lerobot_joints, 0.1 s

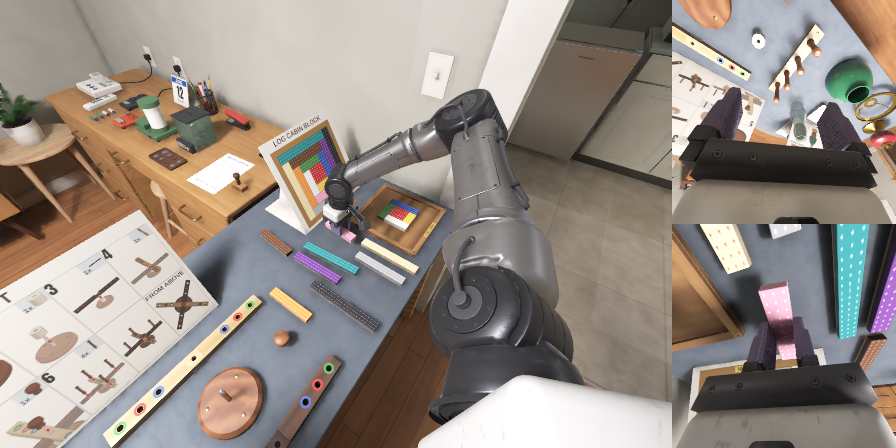R joints 41 98 -81 94 94 -50 25, 278 -663 58, 0 0 -100, 51 86 0, 24. L joints 97 23 -85 103 98 -96 80, 480 42 335, 0 0 -100, 0 100 0, 94. Torso joints 401. Base. Head -79 47. Camera 176 -78 710, 13 -67 -73, -98 -19 0
{"right_j1.pos": 41.2, "right_j2.pos": 97.9, "right_j3.pos": -81.2, "right_j4.pos": 94.0, "right_j5.pos": 94.4, "right_j6.pos": -50.0, "right_j7.pos": 25.3, "right_grip.pos": 26, "left_j1.pos": 97.2, "left_j2.pos": 23.5, "left_j3.pos": -84.7, "left_j4.pos": 102.7, "left_j5.pos": 98.3, "left_j6.pos": -96.4, "left_j7.pos": 80.0, "left_grip.pos": 100, "t1.pos": 401.2, "forward.pos": 0.0, "left.pos": 0.0, "turn_left.pos": 0.0, "pan.pos": -78.9, "tilt.pos": 47.1}

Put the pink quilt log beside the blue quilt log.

{"right_j1.pos": 44.6, "right_j2.pos": 102.8, "right_j3.pos": -86.0, "right_j4.pos": 95.9, "right_j5.pos": 96.9, "right_j6.pos": -49.0, "right_j7.pos": 33.1, "right_grip.pos": 0, "left_j1.pos": 97.1, "left_j2.pos": 23.5, "left_j3.pos": -84.7, "left_j4.pos": 102.8, "left_j5.pos": 98.3, "left_j6.pos": -96.4, "left_j7.pos": 80.1, "left_grip.pos": 100, "t1.pos": 401.5, "forward.pos": -0.1, "left.pos": -0.2, "turn_left.pos": 0.0, "pan.pos": -78.8, "tilt.pos": 47.1}
